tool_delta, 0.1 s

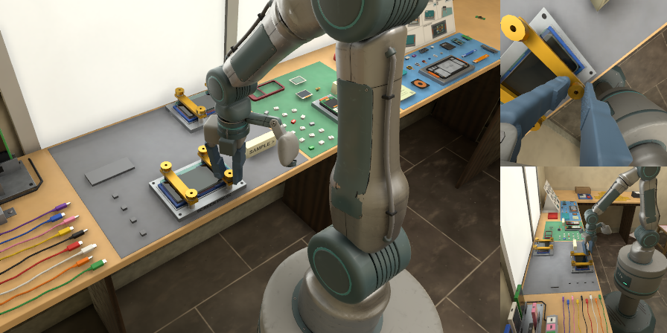R 10 702 717, 6 100 -1, 95 -7 -31, 24. Base. Camera 760, 4 68 73, 100 -6 0

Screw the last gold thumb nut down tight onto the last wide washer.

R494497499500496560491
